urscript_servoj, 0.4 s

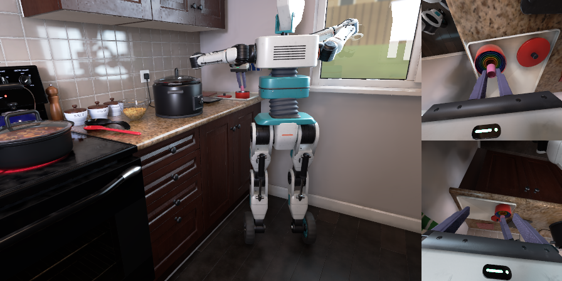R joints -53 137 66 138 84 -39 42, 367 -8 1084, 32 56 -77, -87 50 0, 128. L joints 73 66 -66 134 79 -85 35, 402 212 1007, 30 -17 -94, 50 86 0, 26. Torso joints 403. Base. Camera -1555 357 1226, 95 5 -31, 4 -100 -3
servoj([-0.9307, 2.3917, 1.1516, 2.4028, 1.4624, -0.6798, 0.7258]) # right
rq_move(0) # right
servoj([1.2675, 1.1526, -1.1444, 2.3325, 1.3803, -1.4797, 0.6187]) # left
rq_move(203) # left
set_torso([0.403])
set_base([0.000, 0.000, 0.0000])

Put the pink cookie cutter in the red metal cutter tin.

servoj([-0.9301, 2.3925, 1.1517, 2.4033, 1.4614, -0.6806, 0.7275]) # right
servoj([1.2336, 1.1619, -1.1623, 2.3419, 1.3427, -1.4511, 0.6201]) # left
rq_move(210) # left
